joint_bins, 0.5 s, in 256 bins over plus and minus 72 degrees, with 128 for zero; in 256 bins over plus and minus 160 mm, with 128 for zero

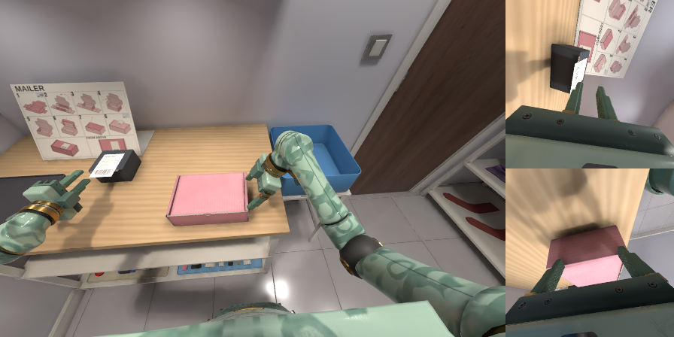R joints 33 6 -26 102 93 -130 1, 445 -24 82, 1 52 -85, -100 1 0, 100. L joints 42 85 -78 100 -58 -39 73, 510 504 121, 98 0 -19, 19 0 98, 26. Torso joints 361. Base. Head -5 49. Camera 134 -6 545, 66 -5 -75, -8 -100 0

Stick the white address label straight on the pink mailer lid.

128 128 128 128 128 128 128 231 133 105 119 99 114 112 149 59 128 128 128 128 128 128
